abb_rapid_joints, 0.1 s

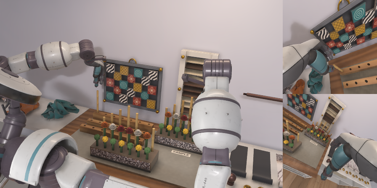R joints -33 83 115 107 95 -99 10, 488 -627 370, 0 0 -100, 100 0 0, 119, tips 21 -14 152, 30 130 154, 6 130 155. L joints 141 29 -86 86 69 -87 66, 889 61 264, 0 0 -100, -99 -17 0, 26, tips 22 -35 153, 33 -81 154, 9 -81 155. Torso joints 284. Base. Camera -539 -725 860, 87 31 -38, 36 -93 5
T_ROB_R: MoveAbsJ [-32.7,82.7,115.1,106.7,94.7,-98.6,10.2], vmax, fine, tool0;
T_ROB_R: g_MoveTo 119.0;
T_ROB_R: Set_thumb [21.3,-13.6,151.9];
T_ROB_R: Set_index [29.9,129.6,153.6];
T_ROB_R: Set_middle [5.7,130.3,154.5];
T_ROB_L: MoveAbsJ [141.2,29.1,-86.4,85.9,68.8,-86.8,65.6], vmax, fine, tool0;
T_ROB_L: g_MoveTo 26.0;
T_ROB_L: Set_thumb [21.6,-34.9,153.1];
T_ROB_L: Set_index [33.3,-81.2,154.2];
T_ROB_L: Set_middle [8.7,-81.3,154.6];
Set_torso [284.4];
Set_base [0.0,0.0,0.0];

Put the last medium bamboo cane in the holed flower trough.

T_ROB_R: MoveAbsJ [-32.8,82.6,115.1,106.8,94.7,-98.5,10.2], vmax, fine, tool0;
T_ROB_L: MoveAbsJ [139.2,30.0,-88.0,88.2,67.2,-84.4,67.4], vmax, fine, tool0;
T_ROB_L: Set_thumb [21.4,-34.9,152.8];
T_ROB_L: Set_index [33.3,-80.6,154.0];
T_ROB_L: Set_middle [8.7,-81.3,154.5];
Set_torso [285.4];
Set_base [0.0,0.1,0.0];
